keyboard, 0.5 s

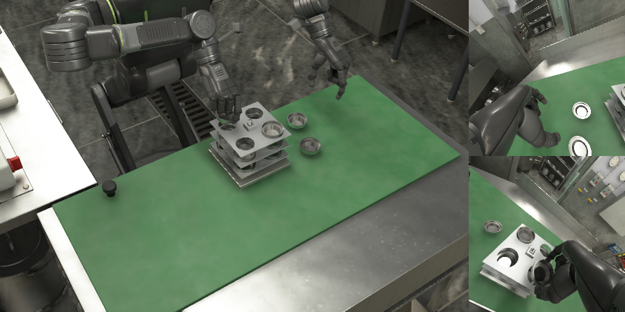R -12 910 1035, 0 100 0, 54 0 -84, 35, tips 15 12 124, 16 79 125, 6 45 64, -10 42 57, -22 41 52. L 247 916 1138, -13 98 -17, -79 0 62, 44, tips 15 -6 124, 15 -87 125, 6 -43 74, -10 -40 66, -21 -39 60. Base. Camera 1079, 1 72 70, 100 -1 0

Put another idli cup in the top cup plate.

R> d1 f21 s1 x16
